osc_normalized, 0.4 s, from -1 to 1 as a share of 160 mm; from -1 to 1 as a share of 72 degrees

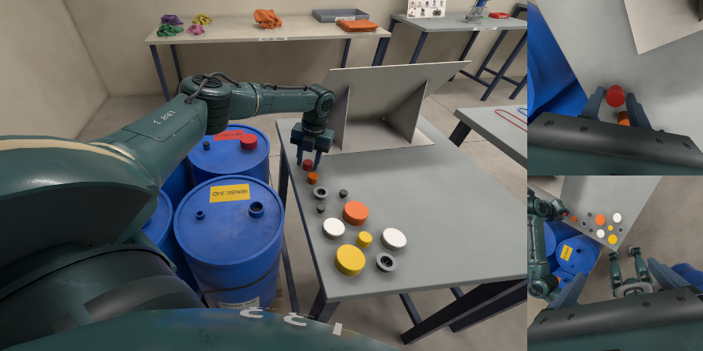R 414 46 478, 0 0 -100, 0 -100 0, 110. L 602 304 19, 0 0 -100, 25 -97 0, 41. Base. Head 40 44. Camera 93 53 500, 55 46 -69, 64 -77 0

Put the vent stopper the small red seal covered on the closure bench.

[0.000, 0.000, 0.000, 0.000, 0.000, 0.000, -1.00, -0.082, 0.189, 0.324, 0.001, -0.002, 0.038, 0.25, 0.000, 0.000, 0.000, 0.000, 0.000]
